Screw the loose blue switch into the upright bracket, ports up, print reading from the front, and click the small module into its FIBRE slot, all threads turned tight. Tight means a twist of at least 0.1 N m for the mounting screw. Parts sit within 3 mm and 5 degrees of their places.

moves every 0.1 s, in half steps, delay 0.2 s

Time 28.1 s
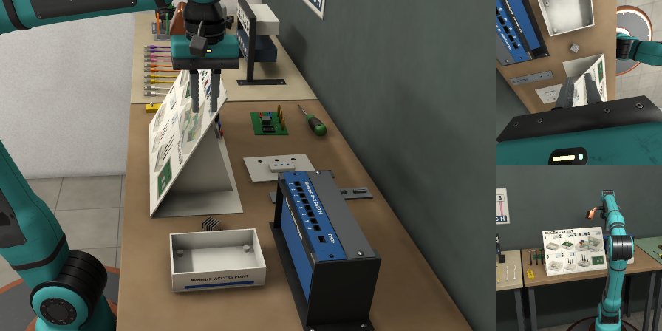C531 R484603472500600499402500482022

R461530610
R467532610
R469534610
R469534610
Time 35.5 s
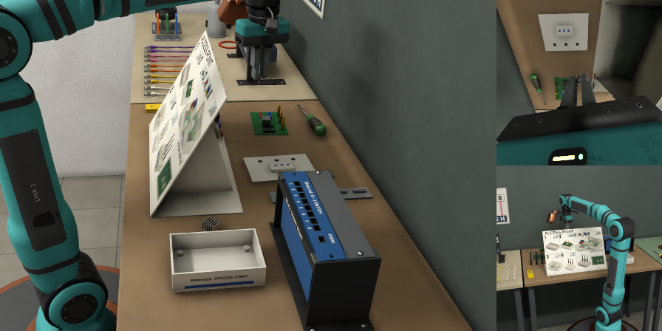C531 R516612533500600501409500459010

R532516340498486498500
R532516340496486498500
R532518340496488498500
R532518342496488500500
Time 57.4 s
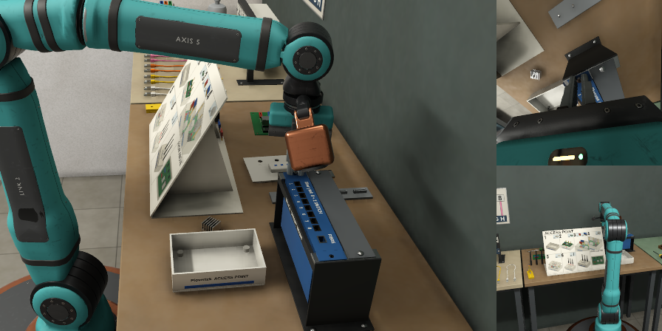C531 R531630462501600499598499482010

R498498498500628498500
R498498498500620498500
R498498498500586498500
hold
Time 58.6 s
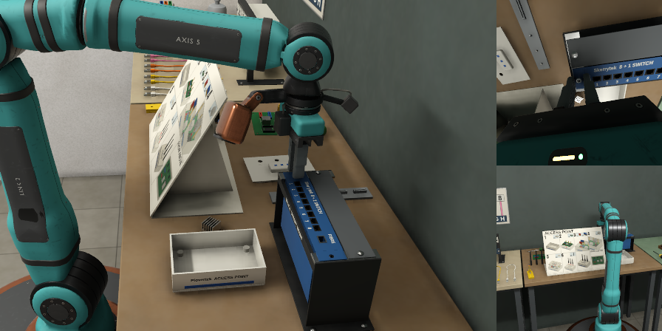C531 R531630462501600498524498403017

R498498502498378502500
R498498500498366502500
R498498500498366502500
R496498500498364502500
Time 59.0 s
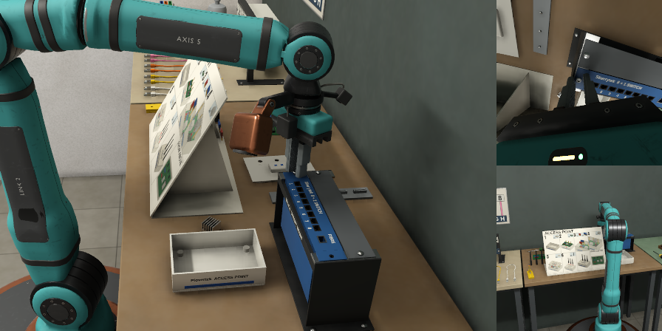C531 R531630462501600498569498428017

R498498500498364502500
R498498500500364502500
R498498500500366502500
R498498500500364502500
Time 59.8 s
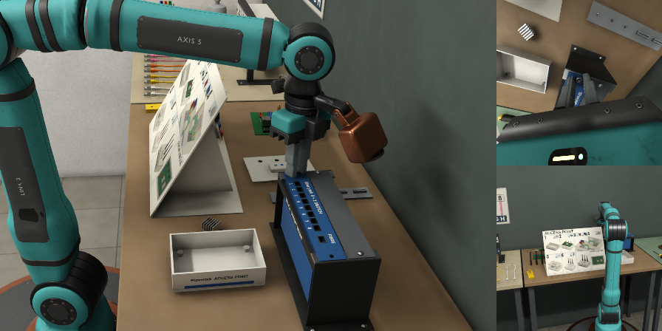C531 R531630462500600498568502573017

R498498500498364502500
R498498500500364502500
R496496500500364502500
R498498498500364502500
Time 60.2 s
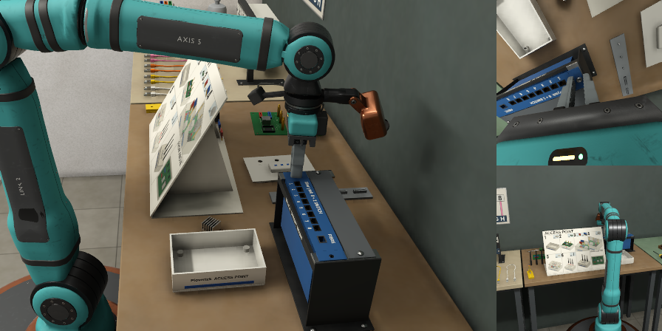C531 R531630462500600498494502600017

R498498500500364502500
R498498500500370502500
R498498500498394500500
R498498500498426498483
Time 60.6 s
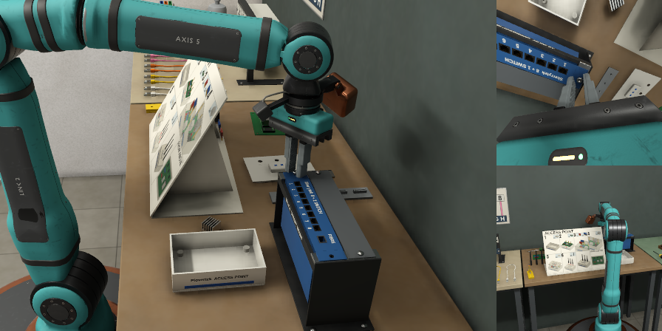C531 R531630462501600498423502564017

R498500500498460498500
R498500500500490500500
R500500500502538500500
R500500500502584498500
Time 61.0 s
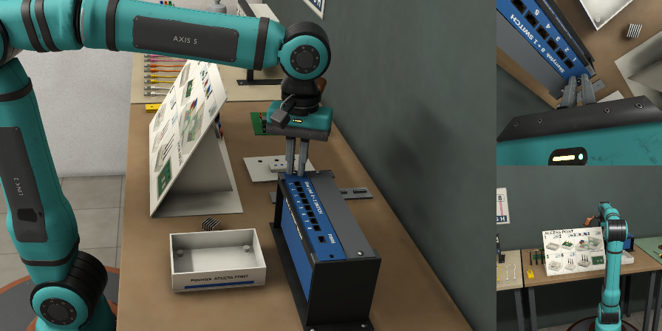C531 R531630462503600497404503526010

R500500500502616496500
R500500500502628496500
R500500500504630496500
R500500500504630496500
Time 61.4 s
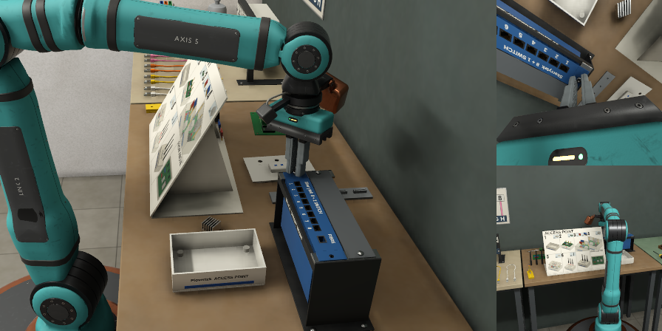C531 R531630462502600497426503567010

R500500500502630496500
R500500500502628496500
R500498500502628496500
R500498498501630494500
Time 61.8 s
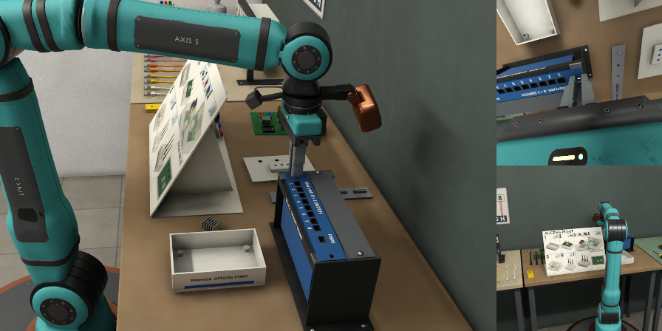C531 R531630462501600498493502600010

R500498498502630496500
R500498498502630496500
R500498498502630496500
R500498498502630496500
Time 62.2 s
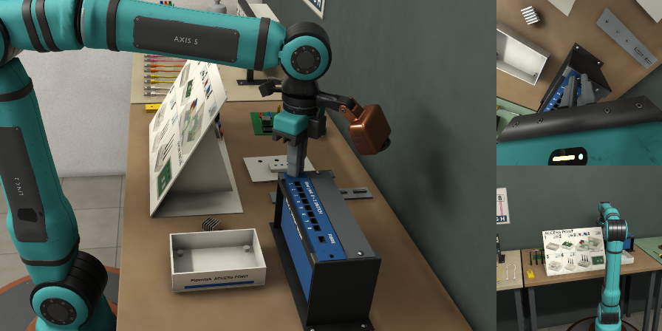C531 R531630462502600498564500577010

R500498498502630496500
R500498498502630496500
R500498498502630496500
R500498498502630498500
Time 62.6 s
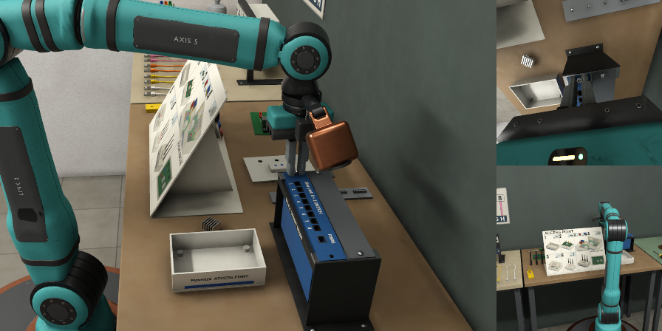C531 R531630462502600498599498512010

R500498498502628498500
R500498498504628498500
R500500498502630496500
R500500498502624496500
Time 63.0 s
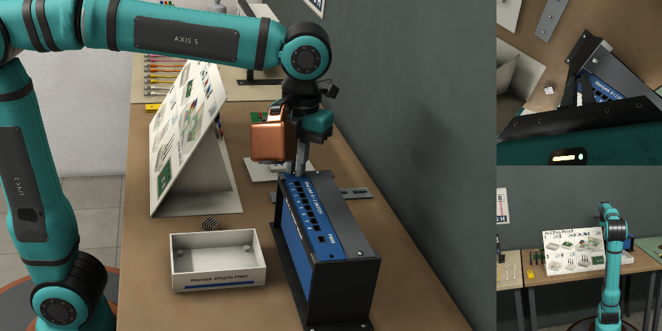C531 R531630462502600498580497440010

R500500498502588498500
hold
hold
hold
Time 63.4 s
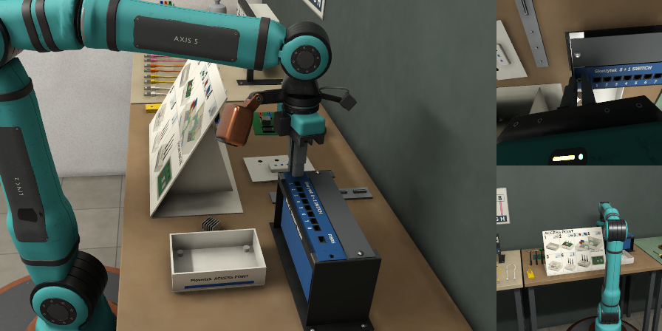C531 R531630462502600498527498404009

hold
R498498500500500500500
hold
hold
hold
R498498500500500500500
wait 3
R498498500498502498510
R500498498498496498508
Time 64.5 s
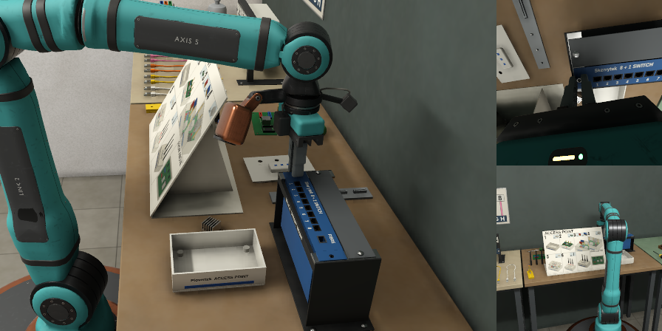C531 R531630462502600499527498404009

R500500500498458500500
R498500500498414502500
R498498500496380502500
R496498500496368502500
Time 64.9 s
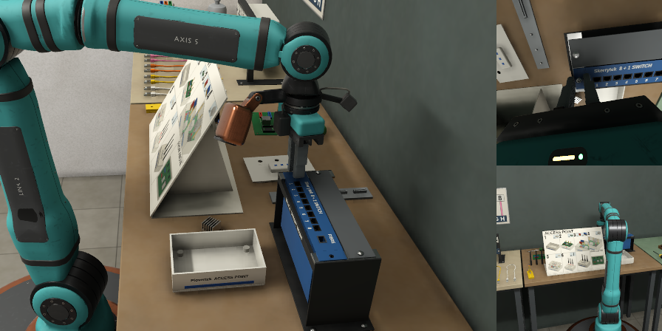C531 R531630462502600498532497405017

R498498500496364502500
R498498500496364502500
R498498500496366502500
R498498500496366502500
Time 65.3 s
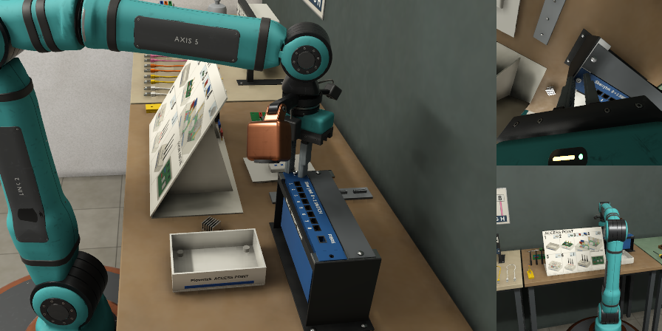C531 R531630462502600498592497461017

R496498500496366502500
R498498500496364502500
R498498500496366502500
R498498500498366502500
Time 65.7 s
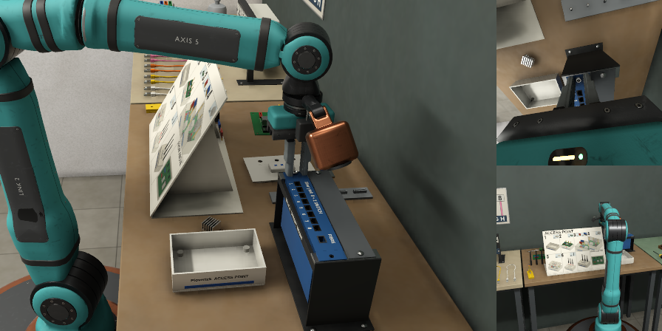C531 R531630462502600497595499530017

R498498500498366502500
R498496500498364502500
R498496500496364502500
R498498500496366502500
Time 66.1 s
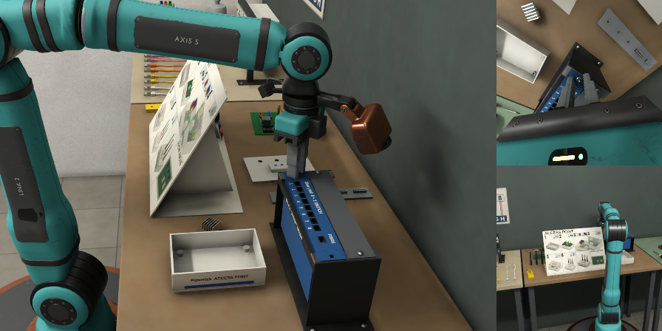C531 R531630462502600498544501590017

R498498500496366504500
R496498500496366504500
R498498500498364504500
R498498500498370502500
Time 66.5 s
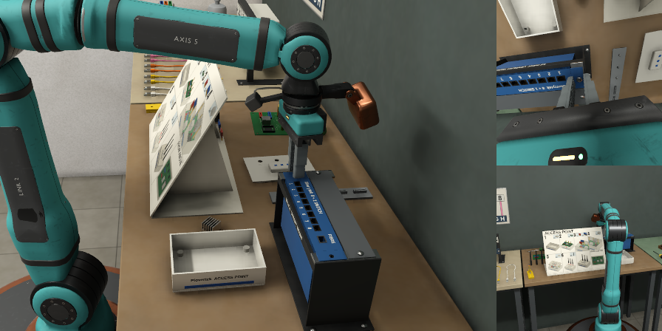C531 R531630462503600497457504590017

R498498500498394498500
R500498500498426496483
R498498500500460496500
R498498500500490498500
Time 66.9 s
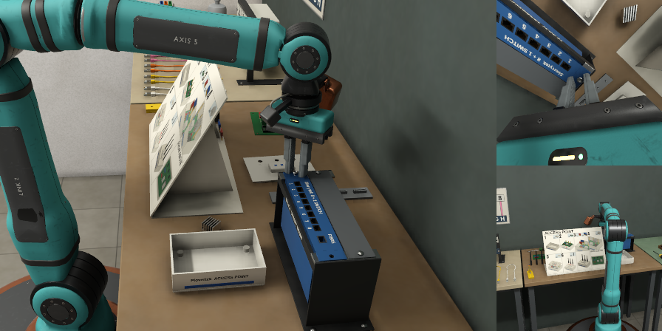C531 R531630462503600498410504544017

R498498500502538498500
R498498500504582498500
R498498500506614497500
R500498500508626495500
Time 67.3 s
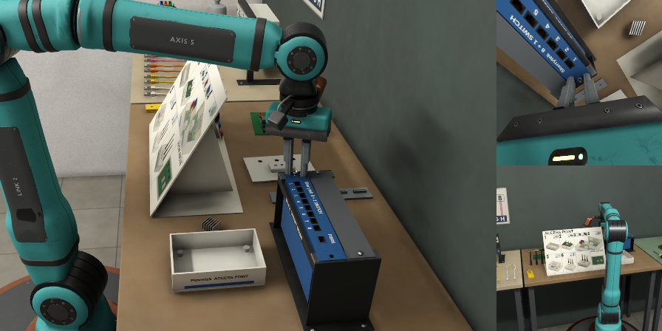C531 R532630462505600498406506533017

R500498500508628495500
R500496500508628495500
R500496500506628495500
R500496500506628495500
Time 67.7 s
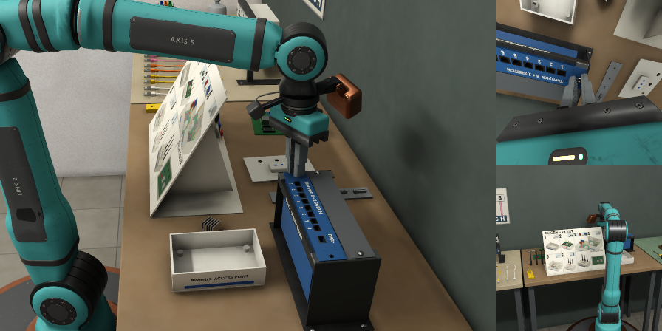C531 R531630462505600498450504586010

R500496500506628495500
R500496500506628495500
R500496500506628495500
R500496500506628495500
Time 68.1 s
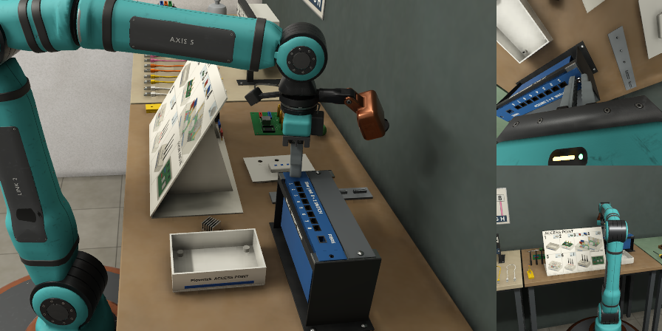C531 R531630462505600498523501597010

R500496500508626495500
R500496500508626495500
R500498500508628495500
R500498500508628497500
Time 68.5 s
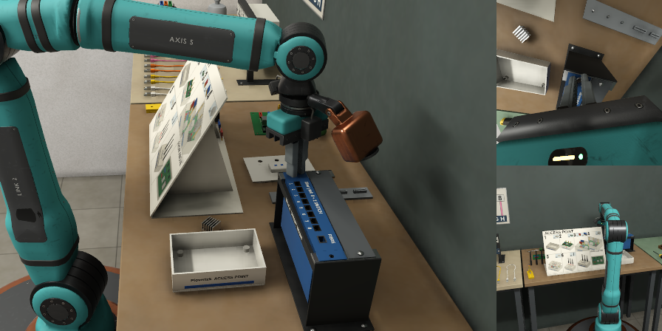C531 R531630462506600498584497554010

R500496500508628497500
R500496500508628497500
R502496500506628497500
R502496500506628495500
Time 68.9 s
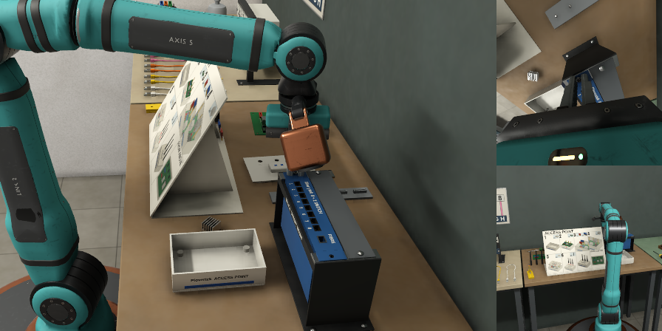C531 R531630462506600498598494481010

R502496500506628495500
R502496500508620495500
R502496500506586495500
hold
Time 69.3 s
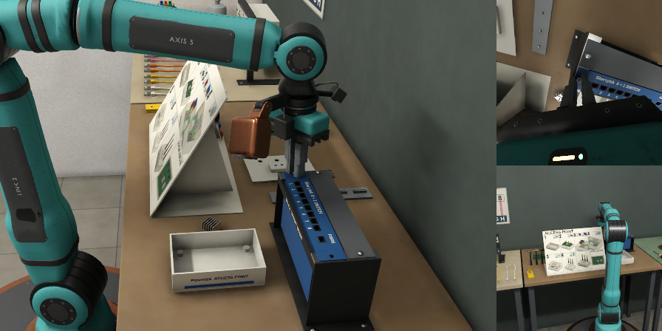C531 R531630462505600498558495419010

hold
hold
hold
R498498500500500500500
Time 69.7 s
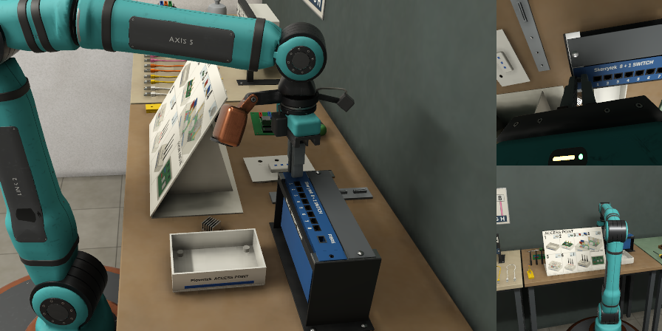C531 R531630462505600498524497403010

hold
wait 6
R498498500500500500510
R498498500503500506507
R498496500503492510500
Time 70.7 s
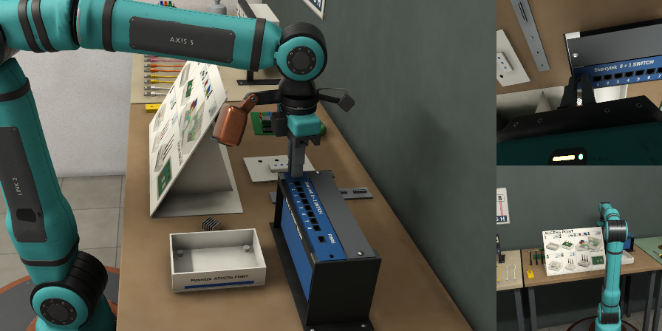C531 R531630462505600498524497403013

R498498500503454510500
R498498502501410506500
R498498502500378502500
R498496502500368500500
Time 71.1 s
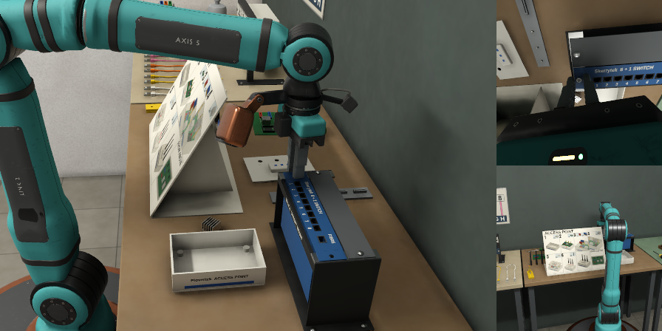C531 R531630462500600500544500410017

R498498500500366500500
R498498500500364498500
R498498500500364498500
R498496500500364498500
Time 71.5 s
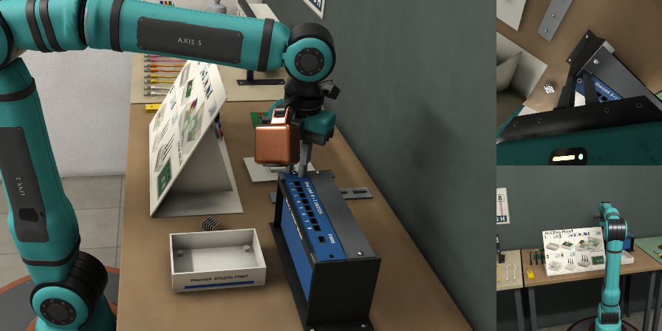C531 R531630462500600500592501460017

R498496500500364500500
R498498500500364500500
R498498500500364500500
R496498500500364498500
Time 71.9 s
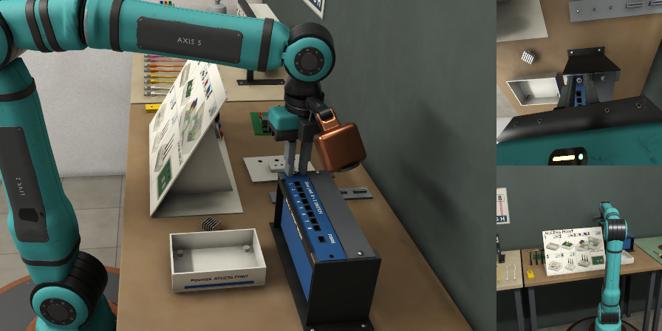C531 R531630462500600500592500539017

R496498500500364498500
R496498500500364498500
R498498500500364500500
R500498500500364500500
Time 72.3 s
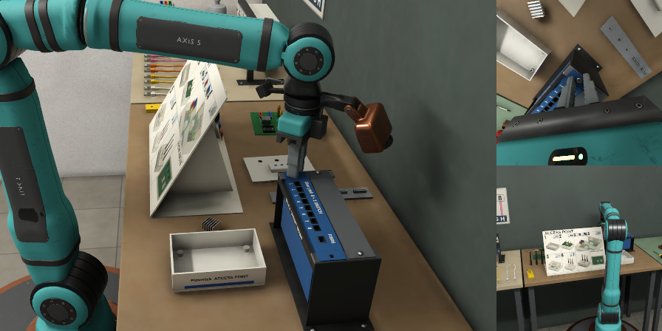C531 R531630462500600500535500594017

R498498500500364500500
R498498498502366500500
R498498498500366500500
R498498500500370502500
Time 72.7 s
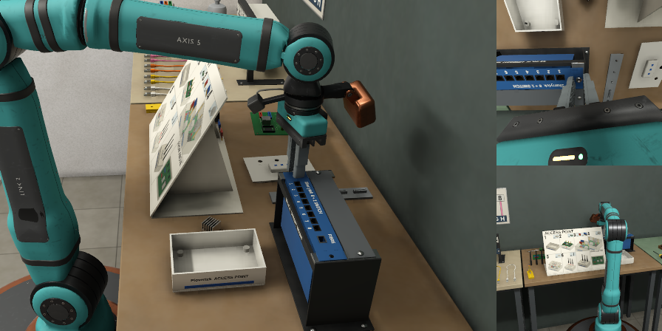C531 R531630462500600499455501589017

R498498500500394502500
R498498500500424502483
R498498500500460500500
R498498500500490500500
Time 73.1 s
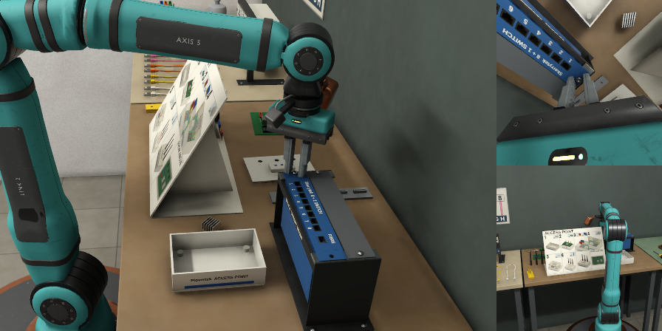C531 R531630462500600500407500538017

R498498500500538500500
R498498500502584500500
R498498500502614500500
R498498500500624498500
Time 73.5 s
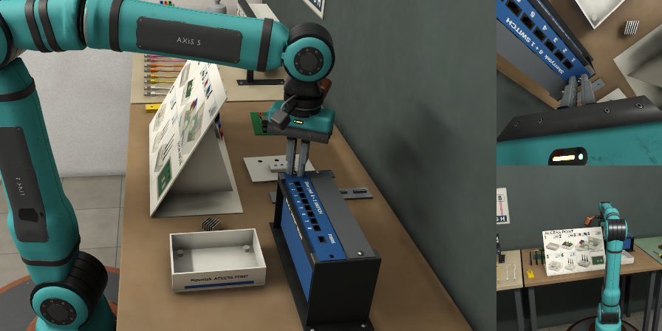C531 R531630462500600500408500538009

R498498500500626498500
R498498500498628498500
R498498500500628500500
R498498500500628500500
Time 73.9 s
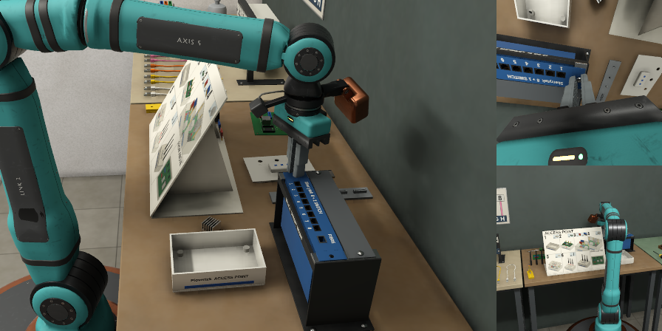C531 R531630462500600500457500590009

R498498500500626500500
R498498500498626500500
R498498500498628500500
R498498500498628500500
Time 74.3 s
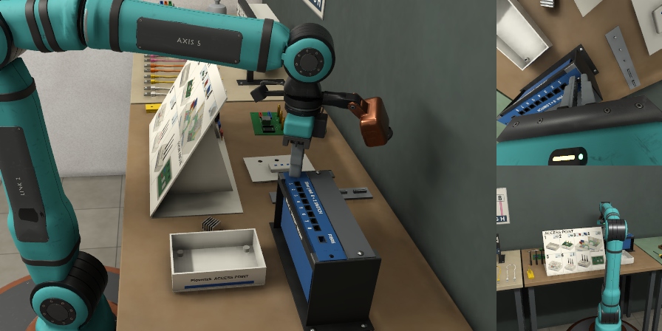C531 R531630462500600501532499595009

R498498500498628500500
R498498500498626500500
R498498500500626500500
R498498500500628500500
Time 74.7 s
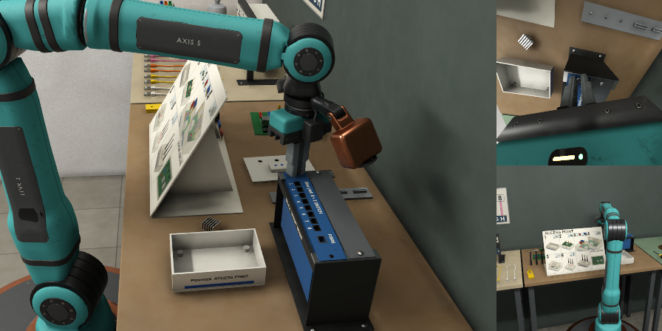C531 R531630462500600500589500546009

R498498500500628500500
R498498500500628500500
R498498500500626500500
R498496500500626500500
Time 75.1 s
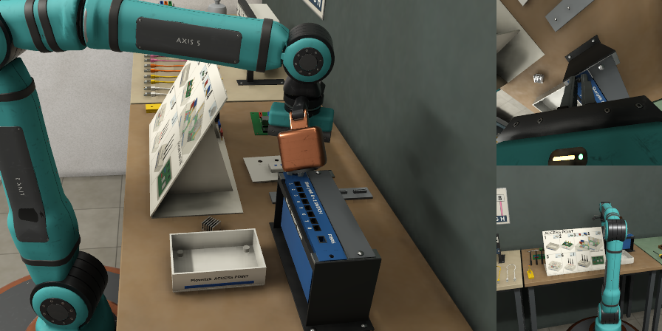C531 R531630462500600500596500472009

R498496500500626500500
R498496500500620500500
R498496500500586500500
R498498500502546500500
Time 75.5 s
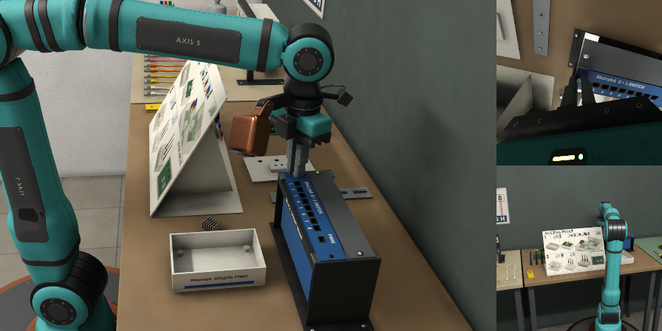C531 R531630462501600500551499414009

hold
hold
hold
R496498500500500500513
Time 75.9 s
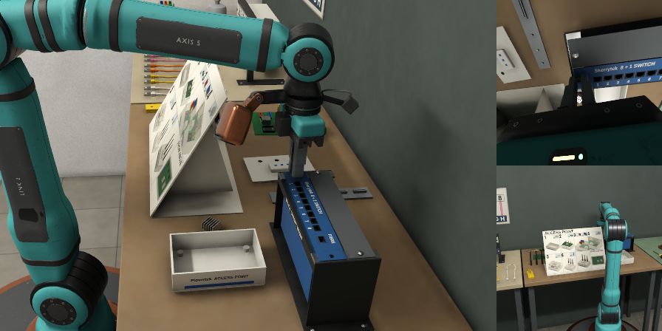C531 R531630462501600500525500403009

hold
hold
hold
hold
hold
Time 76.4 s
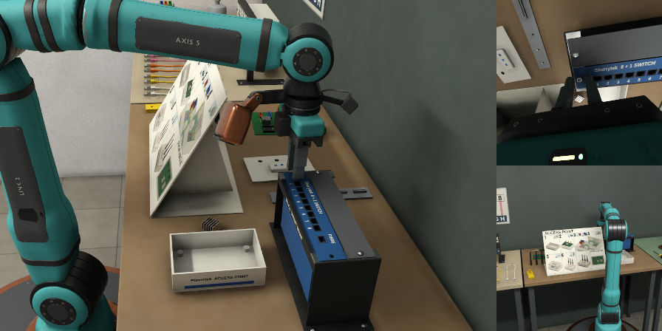C531 R531630462500600500525500403022

R498478500
R498456502
R495422507500496500500
R489396515500488500500
R477374534500472500500
R465368556500454500500
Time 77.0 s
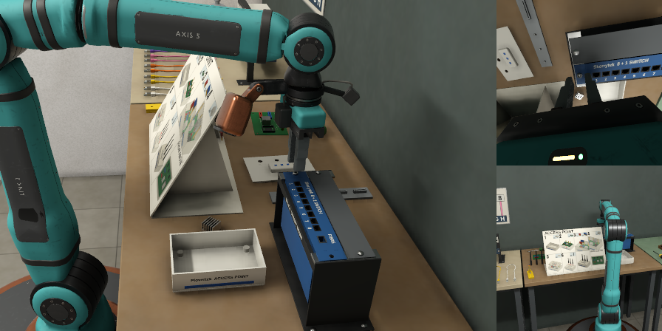C531 R531624462500600500525500403022

R448384586500432500500
R437408609500414500500
R424438626500398500500
R419460635500390500500
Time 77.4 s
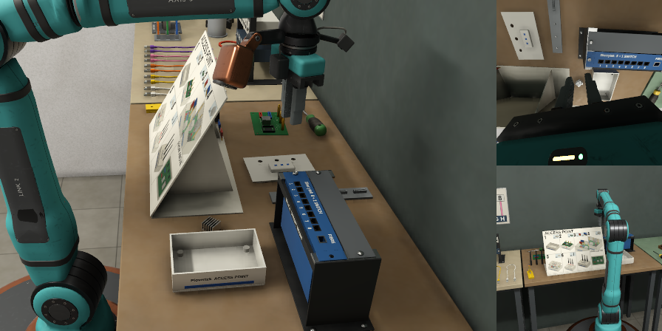C531 R526603470500600500547500412022

R417478639500386500500
R416486641500386502500
R416490643502386502500
R416492643502384502500
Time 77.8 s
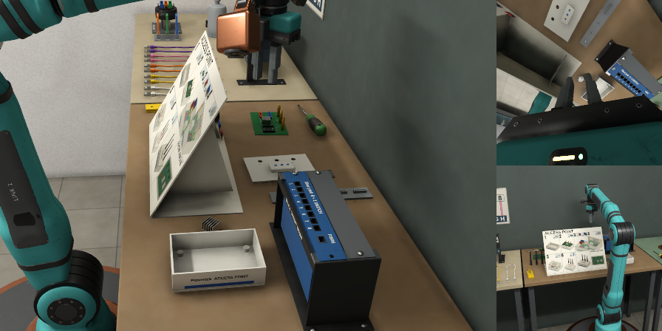C531 R514595493501600499589499455022

R414492643502384500500
R416492643502384500500
R416490643502386502500
R416490643502386502500
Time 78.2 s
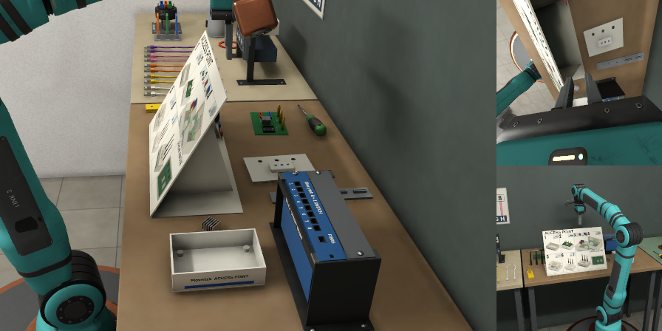C531 R500593517500600499598500522022

R414492645502386502500
R414494645502384502500
R416502643502386502500
R416514641502390502500
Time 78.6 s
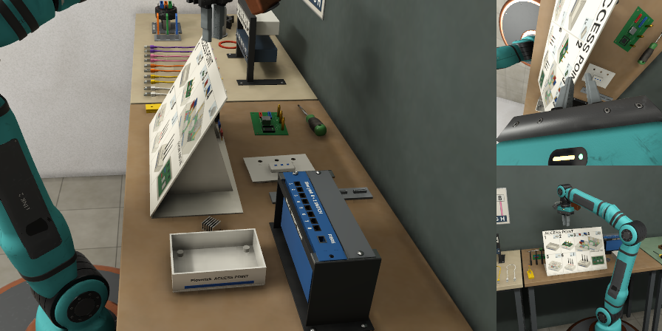C531 R486591541500600499562501578022

R419536639502398502500
R421558633502404502500
R428584622502416502500
R432602607502428502500
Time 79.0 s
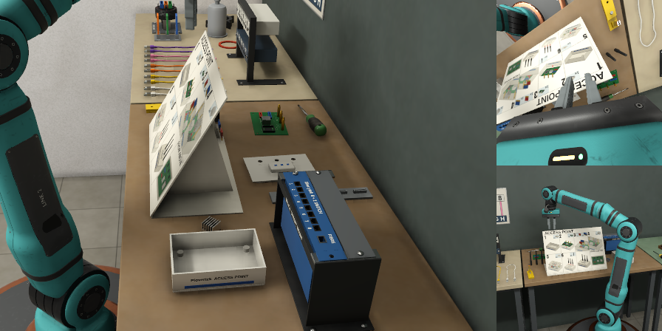C531 R472593565500600499501501600022

R443620592502444500500
R450632579502456500500
R455642571502462500500
R456644567502466502500
